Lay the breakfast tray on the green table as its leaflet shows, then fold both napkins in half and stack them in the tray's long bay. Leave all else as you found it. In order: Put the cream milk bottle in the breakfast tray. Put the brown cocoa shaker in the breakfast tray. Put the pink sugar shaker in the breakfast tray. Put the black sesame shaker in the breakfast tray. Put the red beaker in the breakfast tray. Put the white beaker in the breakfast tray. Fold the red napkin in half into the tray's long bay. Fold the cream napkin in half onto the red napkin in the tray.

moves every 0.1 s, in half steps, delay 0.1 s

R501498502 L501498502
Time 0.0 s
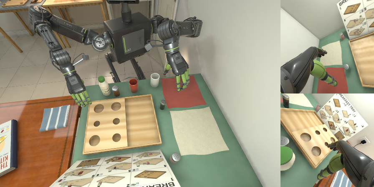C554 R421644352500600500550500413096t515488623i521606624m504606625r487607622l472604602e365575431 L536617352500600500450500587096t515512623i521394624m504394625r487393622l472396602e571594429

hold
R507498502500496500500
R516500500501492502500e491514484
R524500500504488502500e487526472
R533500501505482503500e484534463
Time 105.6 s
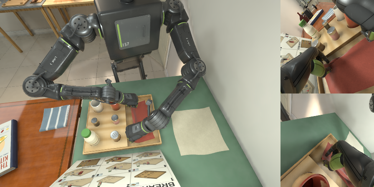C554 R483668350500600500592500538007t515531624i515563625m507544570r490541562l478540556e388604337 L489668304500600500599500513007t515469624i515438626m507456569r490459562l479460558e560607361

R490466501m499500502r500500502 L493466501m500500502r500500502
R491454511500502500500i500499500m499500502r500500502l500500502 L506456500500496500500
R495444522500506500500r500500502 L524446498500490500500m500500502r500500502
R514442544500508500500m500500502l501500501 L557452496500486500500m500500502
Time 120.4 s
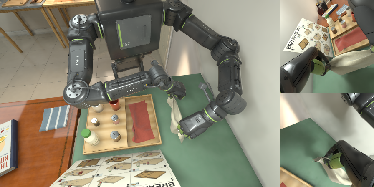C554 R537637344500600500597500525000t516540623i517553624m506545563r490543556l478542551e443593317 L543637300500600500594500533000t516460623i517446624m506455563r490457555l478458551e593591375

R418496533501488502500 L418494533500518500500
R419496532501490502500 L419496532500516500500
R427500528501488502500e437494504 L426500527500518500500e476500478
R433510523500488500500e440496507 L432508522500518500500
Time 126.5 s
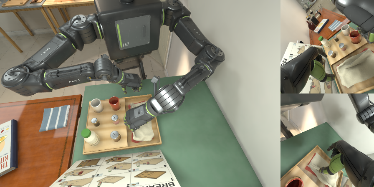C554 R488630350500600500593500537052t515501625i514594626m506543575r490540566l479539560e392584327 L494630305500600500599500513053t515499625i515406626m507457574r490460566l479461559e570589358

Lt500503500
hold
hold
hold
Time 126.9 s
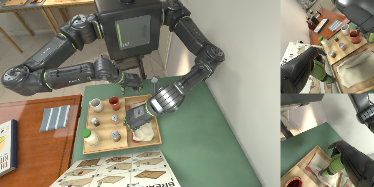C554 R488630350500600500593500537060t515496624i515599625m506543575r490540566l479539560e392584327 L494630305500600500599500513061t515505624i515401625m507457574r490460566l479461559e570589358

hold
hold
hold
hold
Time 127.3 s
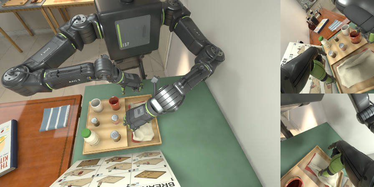C554 R488630350500600500593500537060t515496624i515599625m506543575r490540566l479539560e392584327 L494630305500600500599500513061t515505624i515401625m507457574r490460566l479461559e570589358

hold
hold
hold
hold
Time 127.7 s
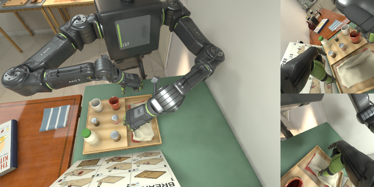C554 R488630350500600500593500537060t515496624i515599625m506543575r490540566l479539560e392584327 L494630305500600500599500513061t515505624i515401625m507457574r490460566l479461559e570589358

done
